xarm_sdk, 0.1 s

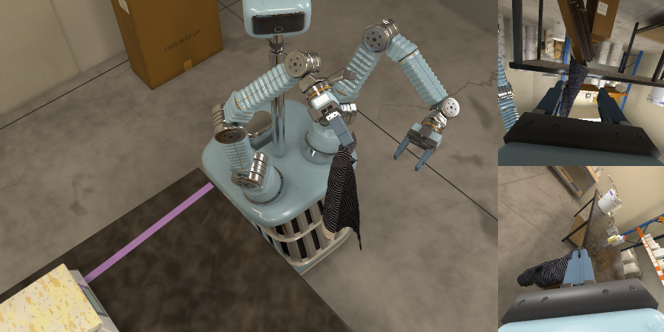R 445 -170 1172, 91 -16 -38, 24 -55 80, 3. L 436 139 816, 21 -96 -17, 98 21 0, 64. Camera 1017 -846 2250, -50 33 -80, 62 78 -6
right.set_servo_cartesian([444.7, -169.9, 1172.2, 115.7, -27.4, 67.7])
right.set_gripper_position(24)
left.set_servo_cartesian([436.4, 138.8, 816.1, 178.4, 80.1, 100.6])
left.set_gripper_position(579)

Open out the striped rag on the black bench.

right.set_servo_cartesian([444.7, -169.9, 1172.2, 115.7, -27.4, 67.6])
right.set_gripper_position(29)
left.set_servo_cartesian([436.5, 138.8, 816.1, 178.4, 80.1, 100.6])
